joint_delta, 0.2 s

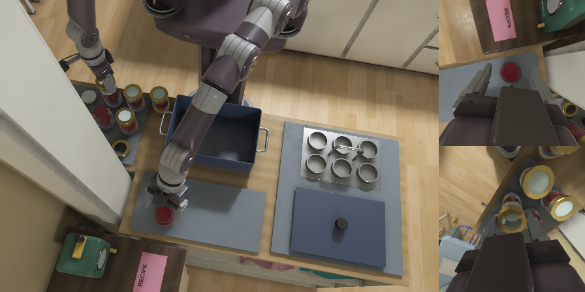R joints 29 11 34 116 0 20 -167, 315 -330 132, 0 0 -100, 67 75 0, 59. L joints -21 69 9 38 0 38 0, 685 -54 122, 41 -16 -90, -37 -93 -1, 84. Torso joints 831. Base. Camera 869 96 1080, -39 -3 -92, -18 98 4

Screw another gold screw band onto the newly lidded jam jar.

R501519513492500475499491 B500500500
